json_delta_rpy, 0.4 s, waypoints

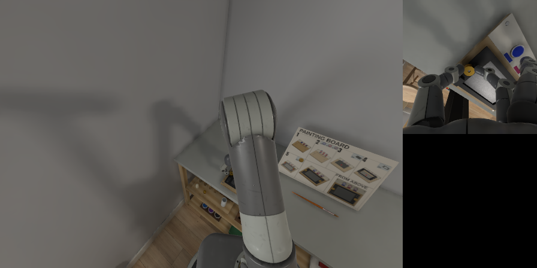R 522 40 47, 1 -3 -100, 21 -98 3, 22, tips 0 -25 175, 30 112 167, 0 20 177, -30 118 163. Base. Camera 23 166 807, 73 9 -68, 12 -99 0

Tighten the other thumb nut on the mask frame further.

{"arm": {"position": {"x": -0.5, "y": 0.0, "z": -1.7}, "rotation": {"roll": 0.0, "pitch": 0.0, "yaw": -2.1}, "grip": 0.02, "thumb": {"thumb_x": 0.0, "thumb_y": 21.2, "thumb_z": -8.1}, "index": {"index_x": 0.0, "index_y": -9.5, "index_z": 5.9}, "middle": {"middle_x": 0.0, "middle_y": -29.3, "middle_z": -13.3}, "ring": {"ring_x": 0.0, "ring_y": -8.3, "ring_z": 5.7}}, "base": {"forward": -0.1, "left": 0.0, "turn_left": 0.0}}
